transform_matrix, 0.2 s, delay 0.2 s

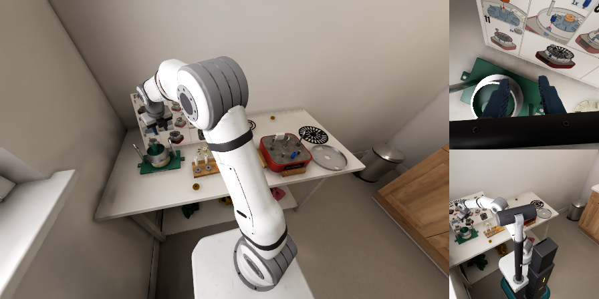R 619 290 162, 31 15 -94, 44 -90 1, 38. Base. Head -14 46. Camera 2 131 608, 67 -17 -72, -24 -97 0
matrix: 0.844 0.436 0.311 0.619 0.411 -0.900 0.146 0.290 0.344 0.005 -0.939 0.162; gripper: 0.038
base: 0.000 0.000 0.000
head: -0.243 0.802

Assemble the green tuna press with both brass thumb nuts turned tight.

matrix: 0.881 0.307 0.359 0.637 0.287 -0.952 0.108 0.176 0.375 0.008 -0.927 0.146; gripper: 0.048
